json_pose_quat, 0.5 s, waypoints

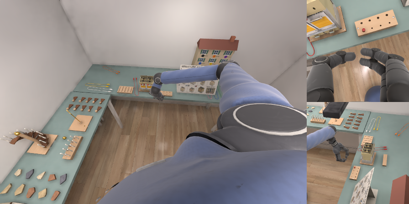R 742 -426 75, 39 -28 -88, -78 -60 -16, 10, tips 0 -17 159, 15 16 160, -15 15 160. Base. Camera 122 -45 934, 53 -29 -79, -49 -87 0
{"arm": {"position": [0.742, -0.426, 0.075], "rotation": [0.034, 0.861, -0.444, 0.244], "gripper": 0.010, "thumb": [0.000, -0.017, 0.159], "index": [0.015, 0.016, 0.160], "middle": [-0.015, 0.015, 0.160]}, "base": [0.000, 0.000, 0.000]}

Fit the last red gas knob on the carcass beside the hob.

{"arm": {"position": [0.798, -0.519, 0.032], "rotation": [0.002, 0.867, -0.498, -0.001], "index": [0.015, 0.015, 0.160]}}
